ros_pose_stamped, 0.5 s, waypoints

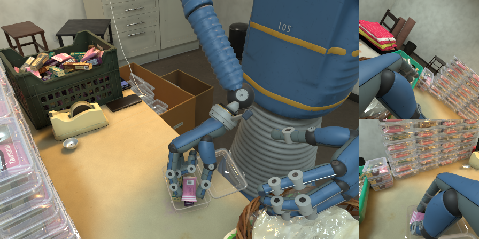R 703 199 52, 35 46 -82, 79 -62 -1, 19, tips 28 44 198, 28 106 200, 11 72 101, -18 69 90. L 603 377 262, 50 -77 -40, -83 -56 4, 154, tips 26 17 196, 37 -167 199, 7 -168 200, -22 -169 194. Camera 1022 617 703, -45 -66 -60, -82 57 0
right_pose: {position: {x: 0.7030, y: 0.1992, z: 0.0519}, orientation: {x: -0.858, y: -0.417, z: -0.268, w: 0.135}}
right_gripper: {position: 0.0192}
right_thumb: {thumb_x: 0.0279, thumb_y: 0.0437, thumb_z: 0.1983}
right_index: {index_x: 0.0279, index_y: 0.1061, index_z: 0.1999}
right_middle: {middle_x: 0.0112, middle_y: 0.0717, middle_z: 0.1008}
right_ring: {ring_x: -0.0184, ring_y: 0.0685, ring_z: 0.0900}
left_pose: {position: {x: 0.6034, y: 0.3773, z: 0.2618}, orientation: {x: 0.746, y: -0.382, z: 0.474, w: 0.271}}
left_gripper: {position: 0.1536}
left_thumb: {thumb_x: 0.0264, thumb_y: 0.0173, thumb_z: 0.1964}
left_index: {index_x: 0.0371, index_y: -0.1670, index_z: 0.1985}
left_middle: {middle_x: 0.0070, middle_y: -0.1676, middle_z: 0.1996}
left_ring: {ring_x: -0.0221, ring_y: -0.1686, ring_z: 0.1937}

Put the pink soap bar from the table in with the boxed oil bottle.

right_pose: {position: {x: 0.6998, y: 0.1950, z: 0.0945}, orientation: {x: -0.858, y: -0.417, z: -0.268, w: 0.135}}
right_gripper: {position: 0.0276}
right_thumb: {thumb_x: 0.0272, thumb_y: 0.0379, thumb_z: 0.1983}
right_index: {index_x: 0.0274, index_y: 0.1102, index_z: 0.1999}
right_middle: {middle_x: 0.0112, middle_y: 0.0707, middle_z: 0.1093}
right_ring: {ring_x: -0.0184, ring_y: 0.0655, ring_z: 0.0985}
left_pose: {position: {x: 0.6035, y: 0.3772, z: 0.2618}, orientation: {x: 0.746, y: -0.382, z: 0.474, w: 0.271}}
